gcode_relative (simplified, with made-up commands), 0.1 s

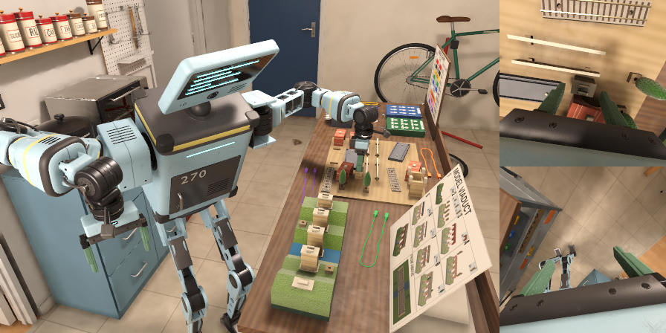R 411 -369 216, 0 0 -100, 0 -100 0, 110. L 257 606 68, 0 1 -100, 59 -80 -1, 64. Base. Camera 1127 -441 788, -75 45 -48, 54 84 -5

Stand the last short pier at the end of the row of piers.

T2 G91 G1 X0.0 Y0.0 Z-5.0
